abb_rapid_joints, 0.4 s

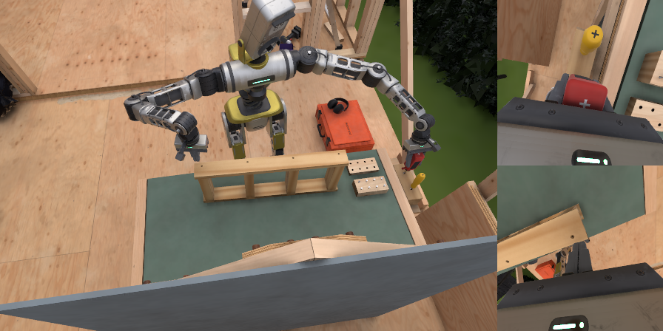R joints 114 73 -89 113 106 -109 62, 360 -334 299, 0 0 -100, -34 -94 0, 0. L joints 71 66 -81 47 101 -59 -29, 522 586 73, 37 -4 -93, -11 -99 0, 42. Torso joints 475. Base. Camera 1061 -282 1317, -51 11 -85, 27 96 -4
T_ROB_R: MoveAbsJ [113.5,73.3,-89.2,112.8,105.8,-108.8,61.9], vmax, fine, tool0;
T_ROB_R: g_MoveTo 0.0;
T_ROB_L: MoveAbsJ [70.9,65.5,-81.0,47.4,100.5,-59.1,-29.0], vmax, fine, tool0;
T_ROB_L: g_MoveTo 42.1;
Set_torso [474.8];
Set_base [0.0,0.0,0.0];

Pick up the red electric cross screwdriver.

T_ROB_R: MoveAbsJ [113.6,73.4,-89.1,112.8,105.9,-108.9,61.9], vmax, fine, tool0;
T_ROB_R: g_MoveTo 5.0;
T_ROB_L: MoveAbsJ [81.1,69.5,-82.7,54.3,96.7,-66.8,-23.9], vmax, fine, tool0;
T_ROB_L: g_MoveTo 19.9;
